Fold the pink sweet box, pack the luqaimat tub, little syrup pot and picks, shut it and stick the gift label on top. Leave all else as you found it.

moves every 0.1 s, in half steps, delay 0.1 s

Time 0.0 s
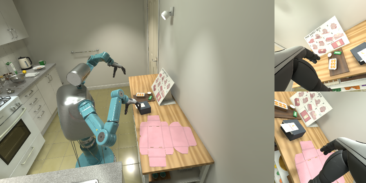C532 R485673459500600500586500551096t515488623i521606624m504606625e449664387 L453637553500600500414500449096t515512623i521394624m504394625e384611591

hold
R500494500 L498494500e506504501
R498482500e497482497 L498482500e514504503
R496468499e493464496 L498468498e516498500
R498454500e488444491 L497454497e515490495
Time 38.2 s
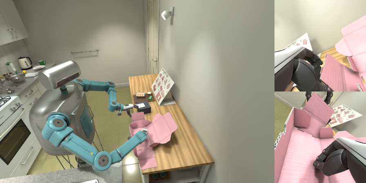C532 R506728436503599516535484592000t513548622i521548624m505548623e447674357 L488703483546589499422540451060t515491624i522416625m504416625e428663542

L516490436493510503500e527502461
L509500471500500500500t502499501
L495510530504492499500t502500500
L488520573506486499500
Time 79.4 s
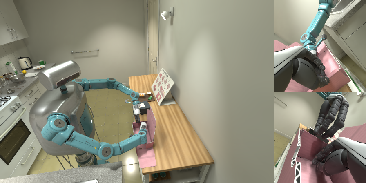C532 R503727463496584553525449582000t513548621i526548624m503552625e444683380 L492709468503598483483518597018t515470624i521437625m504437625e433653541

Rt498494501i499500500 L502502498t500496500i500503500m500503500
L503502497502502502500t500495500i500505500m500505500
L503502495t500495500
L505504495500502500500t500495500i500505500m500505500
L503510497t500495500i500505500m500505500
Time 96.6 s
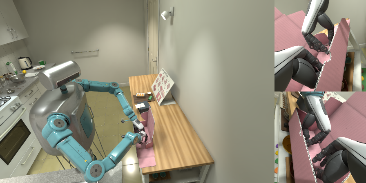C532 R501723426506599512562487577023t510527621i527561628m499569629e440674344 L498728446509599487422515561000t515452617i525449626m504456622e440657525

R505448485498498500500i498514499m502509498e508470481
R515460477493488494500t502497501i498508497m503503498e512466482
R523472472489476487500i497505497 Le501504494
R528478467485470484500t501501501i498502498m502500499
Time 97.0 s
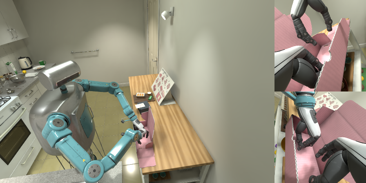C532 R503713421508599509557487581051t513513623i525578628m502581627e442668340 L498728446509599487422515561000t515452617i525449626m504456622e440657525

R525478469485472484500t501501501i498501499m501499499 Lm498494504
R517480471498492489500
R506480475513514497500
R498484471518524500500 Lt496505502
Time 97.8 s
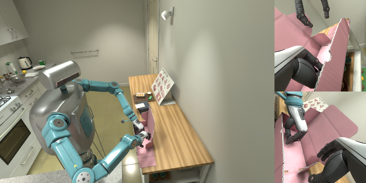C532 R506705409520596518562473574050t514514624i521580626m504579626e435664329 L498728446509599487422515561000t514452617i525449626m503456622e441657525

R504506474521526499500
R509506479521524499500
R515506487519522498500
R535506498513516499500 Lm498493504
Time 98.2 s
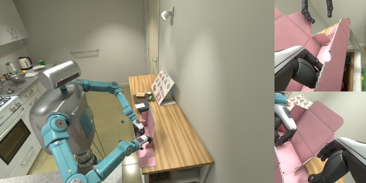C532 R507706404526592528573462557050t515514624i521580625m504579626e428667324 L498728446509599487422515561000t514452617i525449626m503456622e441657525

R556504505
R561502510
R549502509
R508502500m500502499
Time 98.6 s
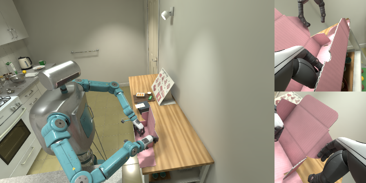C532 R517706405527591531576460551049t515514624i521580625m504578626e431669329 L498728446509599487422515561000t514452617i525449626m503456622e441657525

R465502490500502502500
R431504489501510506500m500503500
R414504491502518511500
R407504493503522513500m500500501 Lt496506502
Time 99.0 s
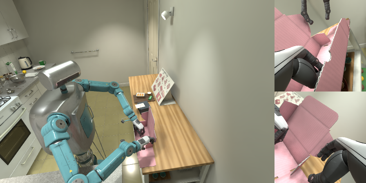C532 R507706404526592530579462548050t515514624i521580625m504580625e427670326 L498728446509599487422515561000t514452617i525449626m503456622e441657525

R407504495503524513500m500499500
R408510498503524513500e444514483
R410518498503526513500e447516488 Lt496505502
R420532500503528515500
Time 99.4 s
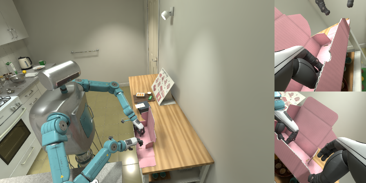C532 R487707403523593527589468532050t515514624i521580625m504580625e414674321 L498728446509599487422515561000t514453617i525449626m503456622e441657525

R434546502505528515500
R463566502505528515500
R491576502503526515500
R528552496504516511500
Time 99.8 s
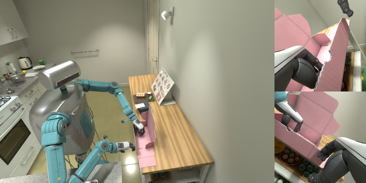C532 R475718403519595526597478511050t515514624i521580625m504580625e404682324 L498728446509599487422515561000t514453617i525449626m503456622e441657525

R558520490504504509500
R568502497503498513500
R566500509503494521500
R557498521502492529500
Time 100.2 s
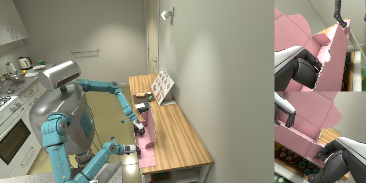C532 R485723402511595528599487507049t515514624i521579625m504579625e409685328 L498728446509599487422515561000t514453617i525449626m503456622e441657525

R547498529501490533500
R535498537499490533500
R526498539495490532500
R518498539493490533500i500501501
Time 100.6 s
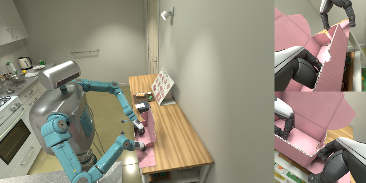C532 R493722409486595528599510514049t515514624i521579625m504579625e425683336 L498728446509599487422515561000t514453617i525449626m503456622e441657525

R510496537491490533500
R504496538489492532500
R497496538487492530500
R483500539487494520500i501502500e533488542
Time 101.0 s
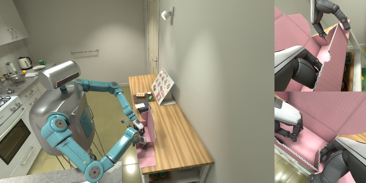C532 R493720416463591519592534519049t515514624i521578626m504579625e438681348 L498728446509599487422515561000t514453617i525449626m503456622e441657525

R469502536488498508500
R465502527492500500500i501501499
R474496517496500499500
R505476497502500500500
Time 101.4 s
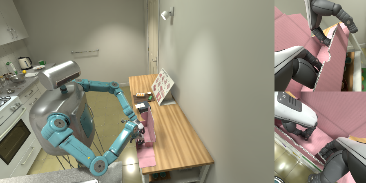C532 R486720423457590512590540517050t515514624i522581625m504579625e442680355 L498728446509599487422515561000t514453617i525449626m503456622e441657525

R533456479506500501500i500499500
R540450466510502494500i500498500 Li501495501
R529458461512504484500
R517466459514506476500i499498500
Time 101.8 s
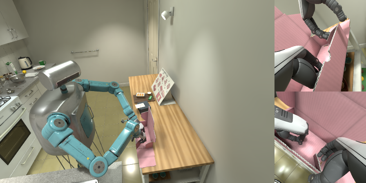C532 R492711418461590517591536518050t515514624i522580625m504579625e443677352 L498728446509599487422515561000t514453617i524449626m503456622e441657525

R513474460514508472500i499499500
R508486473508504481500
R504496491
R504502499500500500500
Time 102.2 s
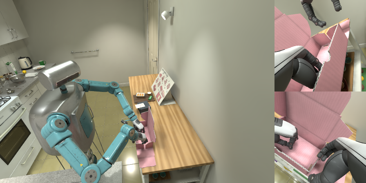C532 R494707412476594525596521517049t515514624i521579625m504579625e437677342 L498728446509599487422515561000t514453617i524449626m503456622e441657525

R504502501
hold
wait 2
R504504501
hold
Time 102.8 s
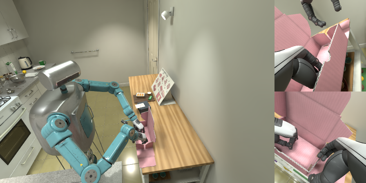C532 R494707412475594525596521517049t515514624i521579625m504579625e437677342 L498728446509599487422515561000t514453617i524449626m503456622e441657525

hold
hold
R499498479494510488500t500495500i500505500m500505500
R495496458489520477500 Lm498493505
R491502447485522474500
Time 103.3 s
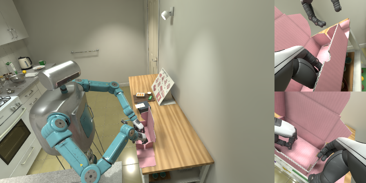C532 R494707411479595524597518514051t515514624i521580625m504580625e436677341 L498728446509599487423515561000t514453617i524449626m503456622e441657525

R492512443485522474500
R495522441485522474500
R497530442485522474500 Lt496505502
R499538442486522472500
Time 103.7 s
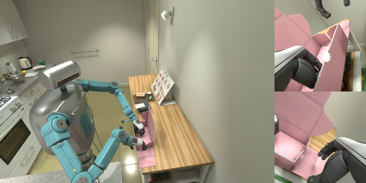C532 R493708398502599515600499497059t515510624i521584625m504584625e427678332 L498728446509599487423515561000t514453617i524449626m503456622e441657525

R498544444486522472500
R501548449485522474500e459514489
R504552454483522474500e467520501
R508556463484524472500e470530514
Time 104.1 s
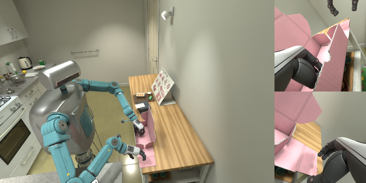C532 R493717386523597503596478482059t515510624i521584625m504584625e417680328 L498728446509599487423515561000t514453617i524449626m503456622e441656525

R510558472486522472500 Li501494501
R516552483487520477500
R522542493488518479500
R533524501492510488500
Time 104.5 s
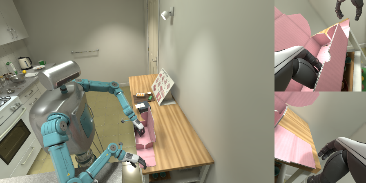C532 R496728379541591488586458470059t515510624i521584625m504584625e412687333 L498728446509599488423515561000t514453617i524449626m503456622e441656524

R538506503
R532478495508502502500
R519456490515504505500
R509436504520502500500
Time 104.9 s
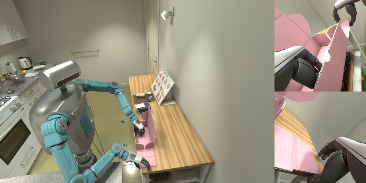C532 R502729379544588485582453466059t515510624i521584625m504584625e414690337 L498728446509599487423515561000t514453617i524449626m503456622e441656524

R504426526522498495500e509486486
R500432547523496491500e511494498
R496446563523492491500
R493468576518488492500t503501500 Lm498492505
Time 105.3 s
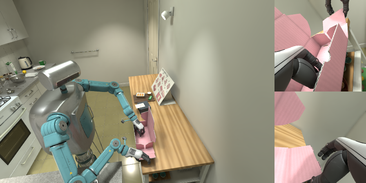C532 R502715384547588499581457460060t513509624i521584625m504584625e416687335 L498728446509599488423515561000t514453617i524449626m503456622e441656524

R494484581514484493500
R495498575505476495500
R500506566497468497500t503501500
R501508549492464498500e517486489
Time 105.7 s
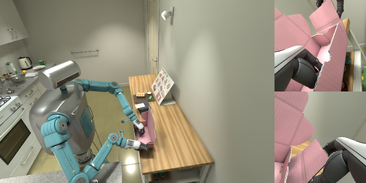C532 R501710400550585513583456466059t514510624i521584625m504584625e417690340 L498728446509599487423515561000t514453617i524449626m504456622e441656524

R503504533490464500500t503500500
R503500525489466502500
R501498523487466501500t502499501
R500498518482470496500
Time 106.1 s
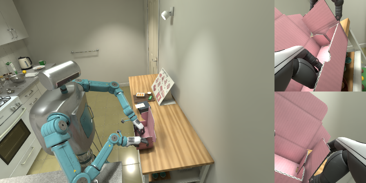C532 R501710409546586519589454492058t516511624i521584625m504584625e421686337 L498728446509599488423515561000t514453617i524449626m504456622e441657525

R498498516477474491500
R499500514478474489500t501498500
R499500512480470489500t499499499i501500500
R499502512479468491500
